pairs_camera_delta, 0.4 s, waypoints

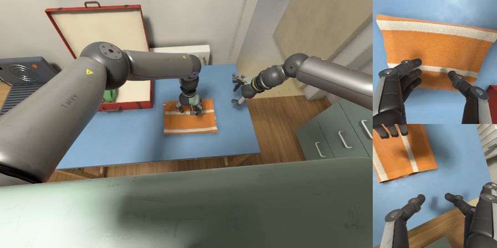R 238 -142 816, -32 12 94, 18 -97 19, 40, tips 0 -29 145, 23 98 133, 0 28 146, -23 103 129. L 15 -71 846, 2 43 90, -100 9 -2, 55, tips 0 37 145, 23 -35 146, 0 -35 146, -23 -35 146. Base. Head -5 64. Camera 804, 0 -44 -90

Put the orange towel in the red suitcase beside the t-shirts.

R: position x=+0 y=+0 z=+0 grip=+1 thumb thumb_x=+0 thumb_y=+0 thumb_z=+0 index index_x=+0 index_y=+5 index_z=-5 middle middle_x=+0 middle_y=+0 middle_z=+0 ring ring_x=+0 ring_y=+0 ring_z=+0 | L: position x=+5 y=+23 z=+44 rotation rx=+0.0 ry=+0.4 rz=+1.0 grip=-1 thumb thumb_x=+0 thumb_y=+0 thumb_z=+0 index index_x=+0 index_y=+0 index_z=+0 middle middle_x=+0 middle_y=+0 middle_z=+0 ring ring_x=+0 ring_y=-1 ring_z=+0 | base forward=+0 left=+0 turn_left=+0.0
